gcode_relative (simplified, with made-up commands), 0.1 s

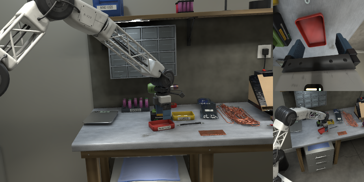R 889 -90 80, 0 0 -100, -49 -87 0, 94. Camera -94 -948 504, 67 71 -22, 72 -69 -5

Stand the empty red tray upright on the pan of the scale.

G91 G1 X0.4 Y2.6 Z-3.0 A0.0 B0.0 C0.3 S94.0
